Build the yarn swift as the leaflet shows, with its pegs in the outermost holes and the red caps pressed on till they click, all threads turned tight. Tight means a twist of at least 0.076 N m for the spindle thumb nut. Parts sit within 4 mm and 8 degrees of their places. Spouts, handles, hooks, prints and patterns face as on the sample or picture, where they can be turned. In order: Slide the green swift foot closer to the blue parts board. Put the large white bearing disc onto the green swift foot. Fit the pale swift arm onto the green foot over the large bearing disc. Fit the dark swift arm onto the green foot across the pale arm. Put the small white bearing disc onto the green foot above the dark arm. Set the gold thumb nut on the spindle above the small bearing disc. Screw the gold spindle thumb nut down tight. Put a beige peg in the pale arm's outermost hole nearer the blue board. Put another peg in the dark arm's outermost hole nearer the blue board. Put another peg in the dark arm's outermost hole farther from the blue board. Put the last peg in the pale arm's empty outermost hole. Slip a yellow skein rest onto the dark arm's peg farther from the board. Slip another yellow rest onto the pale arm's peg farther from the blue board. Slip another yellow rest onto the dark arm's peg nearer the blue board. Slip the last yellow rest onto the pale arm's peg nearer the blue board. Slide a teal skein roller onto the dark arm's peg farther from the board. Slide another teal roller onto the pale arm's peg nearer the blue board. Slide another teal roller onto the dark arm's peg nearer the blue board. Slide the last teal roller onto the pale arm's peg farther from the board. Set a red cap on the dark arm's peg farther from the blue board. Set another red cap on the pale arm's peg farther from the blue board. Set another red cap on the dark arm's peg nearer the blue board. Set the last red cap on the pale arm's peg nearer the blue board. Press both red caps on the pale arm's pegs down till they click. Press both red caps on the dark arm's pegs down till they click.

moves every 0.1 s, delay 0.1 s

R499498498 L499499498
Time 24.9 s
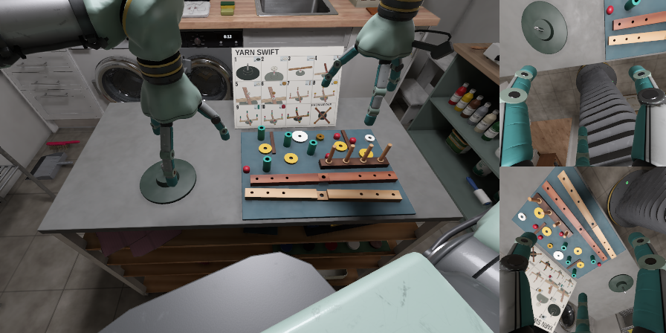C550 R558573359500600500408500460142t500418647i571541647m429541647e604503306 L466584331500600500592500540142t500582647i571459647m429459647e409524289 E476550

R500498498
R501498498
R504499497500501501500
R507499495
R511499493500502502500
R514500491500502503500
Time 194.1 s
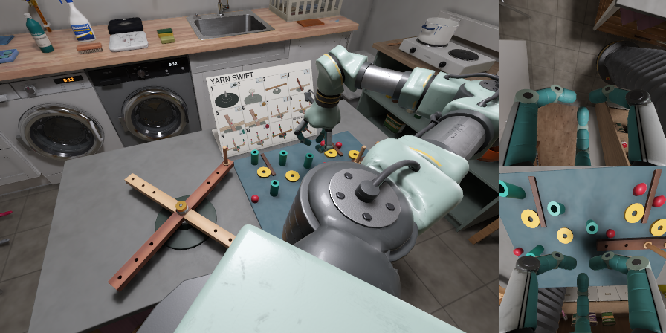C547 R550622384500600500598500479021t500481633i516509632m484509632e595558332 L381585203500600500547500588022t500519633i517490633m484491633e393532134 E439547

R576505517501498500500
R575504517501498500500
R574504517e505498492
R567506515e502501496
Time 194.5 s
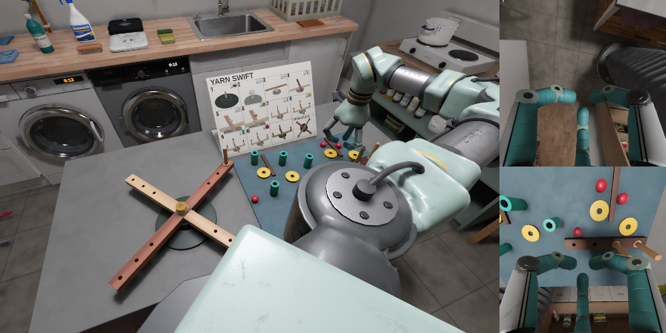C547 R573624390500600500598500481021t500481633i516509632m484509632e599556326 L381585203500600500547500588022t500519633i517490633m484491633e393532134 E439547

R556508512501499499500e500505500
R540510508
R525510505
R513508502500499500500
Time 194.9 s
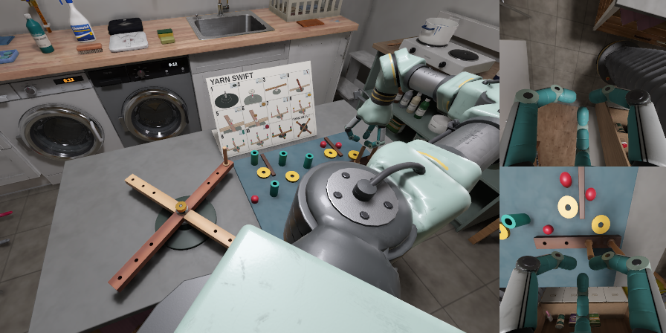C547 R590627394500600500598500482021t500481633i516509632m484509632e599557325 L381585203500600500547500588022t500519633i517490633m484491633e393532134 E439547

hold
hold
hold
hold
hold
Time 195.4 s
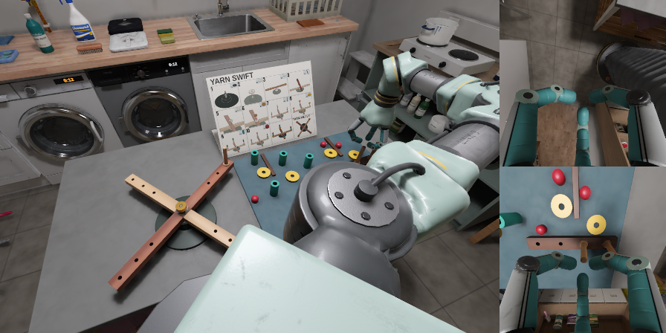C547 R591629394500600500599500483021t500481633i516509632m484509632e599558325 L381585203500600500547500588022t500519633i517490633m484491633e393532134 E439547

hold
R500498498
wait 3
R501506498
R502515498
R502529498
R502539499
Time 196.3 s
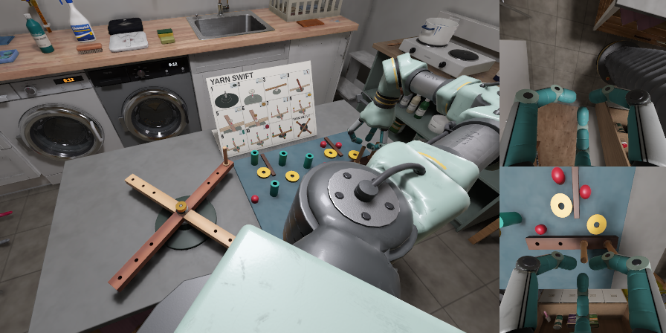C547 R592630394500600500599500483021t500481633i516509632m484509632e599559325 L381585203500600500547500588022t500519633i517490633m484491633e393532134 E439547

R501543499e494526504
R501542499e494526503
R501534499e494523504
R500524498
